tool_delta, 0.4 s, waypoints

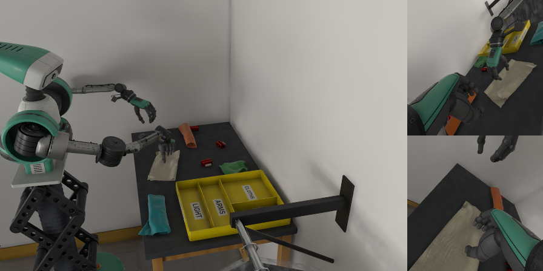R -223 1013 1696, 1 100 2, 1 -2 100, 50, tips 15 14 124, 21 79 126, 4 79 125, -12 80 122, -27 82 109. L -325 884 1857, 24 97 -10, -89 26 38, 34, tips 15 -22 124, 21 -71 125, 4 -72 125, -13 -72 122, -28 -74 109. Base. Camera 1069, -1 47 88, 100 3 0

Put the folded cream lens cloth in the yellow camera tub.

R504497539501501501501t500500500i500500500m500500500r500500500l500500500 L500500500500500500501t500501501i500500501m500500500r500501500l500501500 B500500500
